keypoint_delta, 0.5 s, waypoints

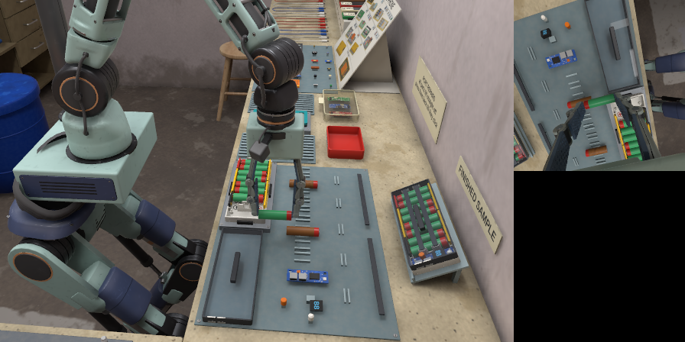R 31 539 667, 1 100 -1, -100 1 10, 64. Camera 1421, 0 57 82, 100 1 0

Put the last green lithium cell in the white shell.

R448504566489500501507499499
